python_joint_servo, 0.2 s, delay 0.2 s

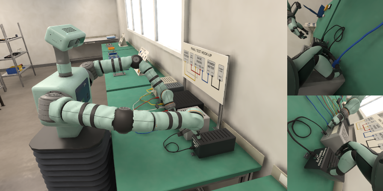R joints 85 37 -88 45 -55 55 73, 664 -119 978, 35 5 -93, 0 100 5, 16, tips 14 20 91, 14 59 92, 5 37 62. L joints 99 36 -131 73 7 18 70, 578 100 887, 22 5 -98, -22 98 0, 4, tips 15 -26 90, 16 -48 91, 6 -37 53. Torso joints 296. Base. Camera 465 -870 1553, -6 91 -42, 100 4 -7
right.servo_j([1.487, 0.643, -1.529, 0.794, -0.968, 0.964, 1.281])
right.gripper.move(0.016)
right.move_thumb(0.014, 0.020, 0.091)
right.move_index(0.014, 0.059, 0.092)
right.move_middle(0.005, 0.037, 0.062)
left.servo_j([1.730, 0.622, -2.279, 1.279, 0.121, 0.322, 1.227])
left.gripper.move(0.004)
left.move_thumb(0.015, -0.026, 0.090)
left.move_index(0.016, -0.048, 0.091)
left.move_middle(0.006, -0.037, 0.053)
torso.move(0.296)
base.move(0.000, 0.000, 0.000)

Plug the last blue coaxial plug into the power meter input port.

right.servo_j([1.487, 0.637, -1.529, 0.782, -0.967, 0.970, 1.275])
right.gripper.move(0.015)
right.move_thumb(0.015, 0.020, 0.091)
left.servo_j([1.725, 0.615, -2.281, 1.250, 0.116, 0.344, 1.223])
left.gripper.move(0.000)
left.move_thumb(0.016, -0.036, 0.086)
left.move_index(0.017, -0.038, 0.085)
